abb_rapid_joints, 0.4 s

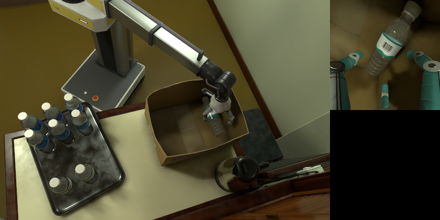R joints -79 217 217 0 -76 -56, 226 916 98, 4 23 -97, -71 69 14, 111, tips 0 -63 147, 55 31 147, -55 32 146. Torso joints 757. Camera 764 809 1090, -40 -11 -91, -47 88 9
MoveAbsJ [-79.0,217.1,217.1,0.5,-76.4,-56.4], vmax, fine, tool0;
g_MoveTo 110.7;
Set_thumb [0.0,-63.1,146.7];
Set_index [55.1,31.3,146.9];
Set_middle [-55.1,31.8,146.5];
Set_torso [757.2];

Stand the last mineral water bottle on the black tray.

MoveAbsJ [-79.0,216.5,216.5,0.5,-76.2,-56.4], vmax, fine, tool0;
g_MoveTo 111.1;
Set_thumb [0.0,-63.2,146.7];
Set_index [55.4,31.3,146.9];
Set_middle [-55.2,31.5,147.1];
Set_torso [709.2];
